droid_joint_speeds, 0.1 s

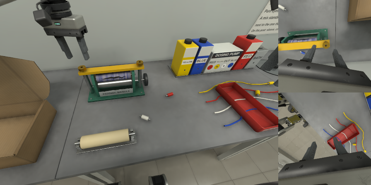R joints 17 133 -5 120 -47 82 133, 289 -364 245, 0 0 -100, 91 -40 0, 56. L joints 105 28 -88 73 100 -102 -150, 523 159 208, 0 0 -100, 27 96 0, 56. Torso joints 328. Base. Head -8 46. Camera 120 -11 403, 69 -10 -72, -14 -99 0

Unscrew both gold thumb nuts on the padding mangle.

[0.02, -0.08, 0.00, -0.01, -0.05, 0.05, 0.23, 0.49, 0.00, -0.03, 0.00, -0.04, -0.01, -0.01, -0.16, 0.49, -0.002, 0.000, 0.000, 0.00, 0.00, 0.00]
